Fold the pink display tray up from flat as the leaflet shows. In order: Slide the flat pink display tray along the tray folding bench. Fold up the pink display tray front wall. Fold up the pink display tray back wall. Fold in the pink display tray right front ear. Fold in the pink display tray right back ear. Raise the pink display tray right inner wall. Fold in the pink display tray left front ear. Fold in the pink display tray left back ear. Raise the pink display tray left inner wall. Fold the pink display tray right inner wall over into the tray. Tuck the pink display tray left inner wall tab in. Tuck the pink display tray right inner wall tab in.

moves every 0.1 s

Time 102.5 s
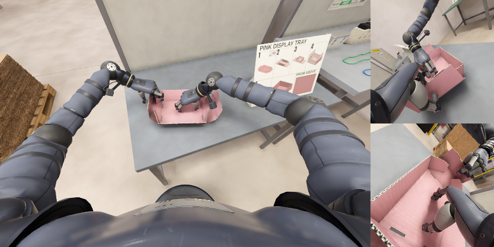C557 R502634360498599516400499492072t514503625i521588625m506593625r490541564l479540558e588576310 L464617358529596498405529509029t517484607i516424607m506456575r490460566l479461560e396588294

L529492504498501491500
L515490504498501490500t499497499
L497485503498500490500
L475483502498499491500
L458487502499500493500t499498499
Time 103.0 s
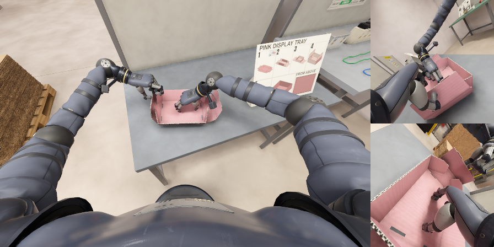C557 R502633359498599516400499492072t514503625i521588625m506593625r490541564l479540558e588576310 L462608358544590496411544509027t516481606i516424607m506456574r490460566l479461560e396590294

L451495503499500495500e481492490
L455502503t500501500e484491492
L473504503
hold
hold
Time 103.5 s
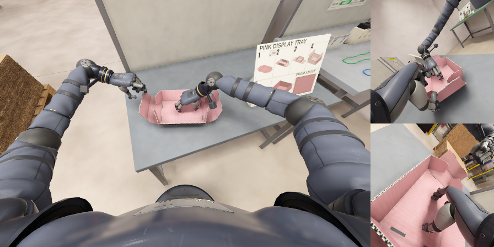C557 R502634359498599516400499492072t514503625i521588625m506593625r490541564l479540558e588576310 L447607357547588496412547508027t516482606i516424607m506456574r490460566l479461560e390587290

hold
hold
Lt501502504i500497506m500500504
Lt503509513i501488515m499495523
Lt500519517i503478516m499471544
Lt497524512i505477509m500446543
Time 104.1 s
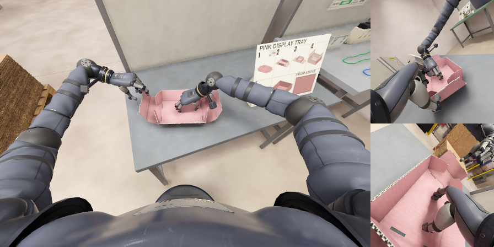C557 R502634359498599516400499492072t514503625i521588625m506593625r490541564l479540558e588576310 L447607357547588496412547508038t518488616i516414619m505455590r490460566l479461560e390587290

Lt498519504i505488503m501449525
Lt499511499i505494500m501464506
Lt500505499m501484500
hold
hold
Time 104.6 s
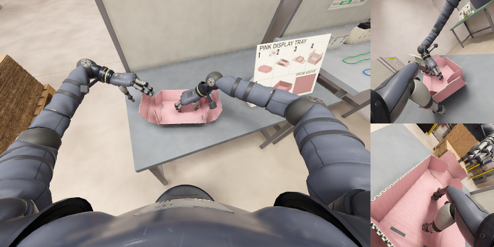C557 R502634359498599516400499492072t514503625i521588625m506593625r490541564l479540558e588576310 L447607357547588496412547508096t515512623i524395624m506394625r490460566l479461560e390587290

hold
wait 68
L490503503500498502500t500498500i500501500m500502500
L480504503500496505500t500497501i500503501m500504500
L476504503500495506500
L477504504499494505500t500497501i500501500m500504500
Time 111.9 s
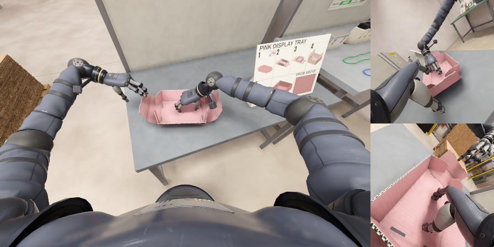C557 R502634359498599516400499492072t514503625i521588625m506593625r490541564l479540558e588576310 L439607357541591499409541503096t515510624i523399626m506397625r490460566l479461560e387585288

L478504504499494505500t500492502i500499500m500502501
L478506503500496505500t500495500i500499499m500504500
L478511503500498504500t500497500i500499499
L481518503499499503500t500498499m500504500
L489523504499499502500i501498499m500503500
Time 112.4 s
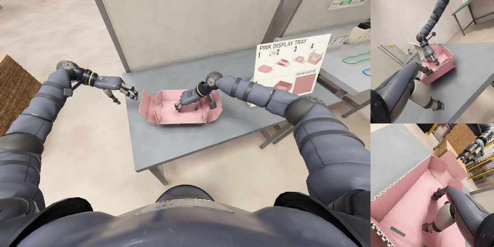C557 R502634359498599516400499492072t514503625i521588625m506593625r490541564l479540558e588576310 L428613357534594501406534498084t515503624i523404627m506402625r490460566l479461560e383584284

L499525504499500502500t500497500i501501498m500504500
L507520504t500492501i500496499m500504500r500500499
L514512504t500480501i500503501m500510500r500500497l500500498
L522502504500500497500t500498500i500500499m500503500r500500501l501500500e502503501
L528495504500500494500t500501499i500507499m500503500r500500501l500500501
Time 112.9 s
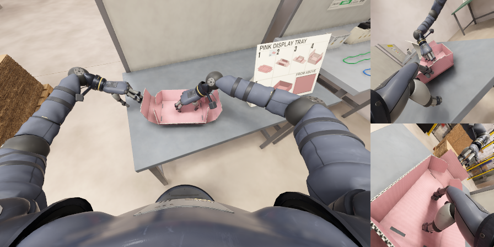C557 R502633359498599516400499492072t514503625i521588625m506593625r490541564l479540558e588576310 L435618358536593501407536498068t515492625i523406627m506411625r490460565l479461559e384586284

L529491505500500494500i500505498l500500501
L530491505500500494500t500496500i500496500m500503500
L531494504500500493500t501479499i500503501m500511499r500500498l500500498
L532499504500500493500t501472497i499509501m500515498r500500497l501500497
L531506505499500495500t502465492i499517500m500519496r500500497
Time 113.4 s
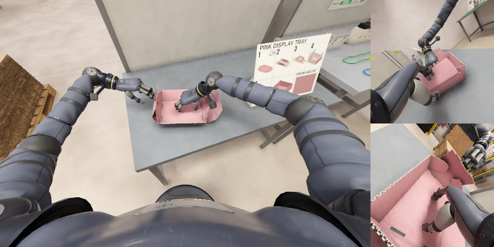C557 R502633359498599516400499492072t514503625i521588625m506593625r490541564l479540558e588576310 L453613358546589501411546498038t516472623i523415627m506424624r490460564l479461557e389591286

L528514505t502471490i499518498m500517496r500500497l501499497
L519522504500500501500t499520503i501503498m500492502r500500502l500500502
L509526503500500503500t498526506i502501498m500491503r500500502l500500502
L499525503499500503500t498527506i502496499m500489503r500499503
L491524503499500503500t499510501i501501500r500500502l500500502
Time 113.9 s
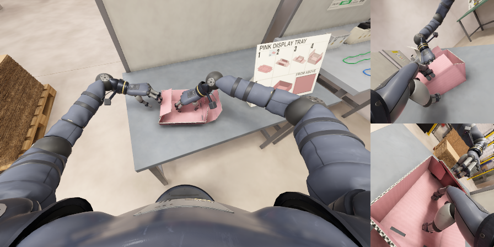C557 R502633360498599516400499492072t513503625i521588625m506593625r490541564l479540558e588576310 L459621359546589501411546498047t515482624i524419624m506422625r490459565l479461558e394595288

L486523503i500501500m500500501
L486520503i500506501l500500501
L498517503i499514501e498499498
L509515503i498520501
L509514503i498524500
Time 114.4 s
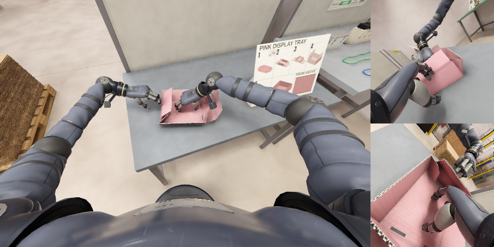C557 R502634360498599516400499492072t513503625i520588625m506593625r490541564l479540558e588576310 L458624359547588501412547498055t515485624i525408625m506421626r490460566l479461560e394595287

L504514503i498525500
Li498526499
Li498527498
Li498529497
Li497530497
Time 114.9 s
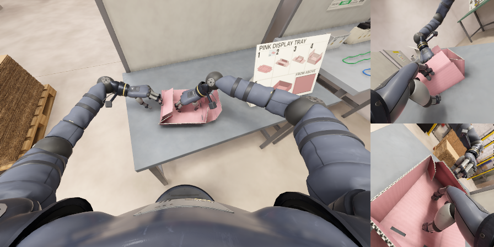C557 R502633360498599516400499492072t513504625i520589625m506593625r490541564l479540558e587576310 L459623359548588501412548498054t515485624i525412625m506421626r490460566l479461560e394595288

Li497532496
Li497533495
Ri502505501 Li497533494
R502516501499499497500t502496500m500501500r500499501 Li497534494
R499504503500500499500l500500501 Li497534493
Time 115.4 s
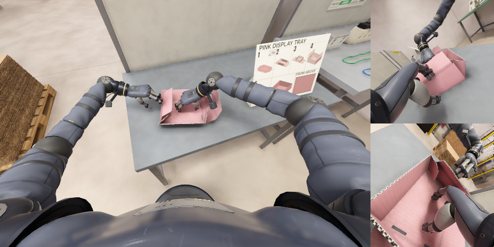C557 R502633359498599516400499492074t514503625i520590625m506593625r490540565l479539559e588576310 L460623359548588501412548498052t515485624i525415626m506421626r490460566l479461560e394595287

R497492504499502499500i504504500r500500501e501491503 Li497535492
R498479503497503499500t501501500i503501500m500498500e501484505 Li496535492
R500471503496503499500t501509500i501495500m500495500 L494518501500499506500
R501472503495503499500t501500500i500499500m500498500 L495518501i495535492
R507471504495502501500t500503500i500498500m500498500
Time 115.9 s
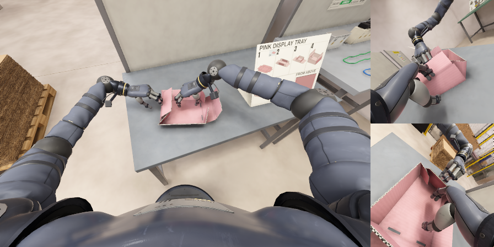C557 R502622359499599511400499497069t515506625i523590626m506590625r491540566l479540559e589570311 L460622358548588501412548498051t515485624i525417625m506421626r490460566l479461560e394595287

R513467504495500505500t500515499i500492500m500491499r500500498l500500498 Li496534492
R524469504495499507500t500503500i500496500m500495500r499500500l500499500
R534476505495499506500t500501500i500499500m500498500
R543484505495500505500t500496500i500499500m500500501l500500501e526495485
R549491506495500505500t500501500m500498500r500500501e526497483
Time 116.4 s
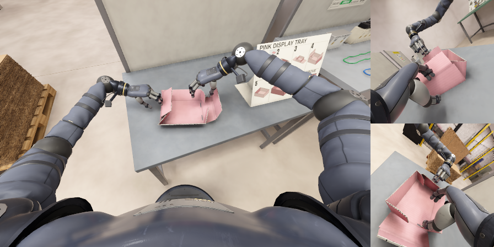C557 R520605360487599503401487497060t515510625i523585626m506585625r490540566l479539559e600566305 L460622358548588501413548498051t515485624i524417625m506421626r490460566l479461560e394595287

R552496506496500506500t500505500m500497500e526500480
R554502505497500509500t500501500
R554506505498500513500t500505500i500497500m500497500
R551509505499500516500t500499500i500498500m500499500
R533508505499500511500
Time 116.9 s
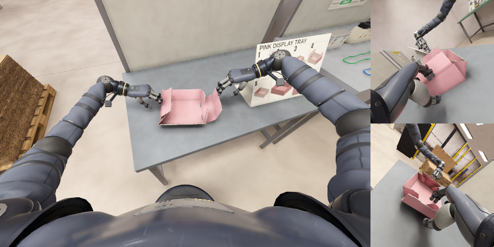C557 R548606360465594500406465498053t515513625i523582626m506581625r490540566l478539559e612570292 L460622358548588501412548498051t515485624i524418625m506421626r490460566l479461560e393595287

R512505504m500501500
Li497533492
hold
hold
R498502503500500500500
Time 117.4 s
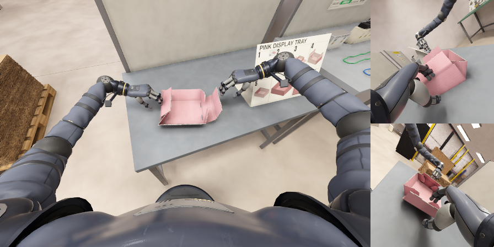C557 R550606360464593500407464498055t515512625i523582626m506582625r490540566l478539559e613571291 L460622358548587501413548498050t515485624i525418625m506421626r490460566l479461560e394595287

R498502503
R491500503500500498500t500497500i500502500m500503500
R471496503501500493500e494492510
R456493502502500489500t500495500i500505500m500504500e490486516
R454495501503500489500m500503500 Li496532493
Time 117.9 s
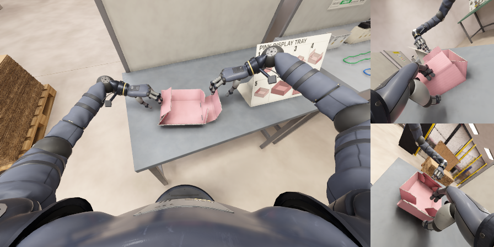C557 R537604360475597502403475497063t515508625i523586626m506586625r490540566l478539559e611568295 L460622358548587501413548498050t515485624i525418625m506421626r490460566l479461560e394595287

R457500501503500491500t500495500i500505500m500505500
R463505501503500493500
R465509501504501494500t500495500i500504500m500505500 L495520503i497532493
R461511501504501495500m500503500
R456513501504500495500t500496500i500504500m500503500e479498516
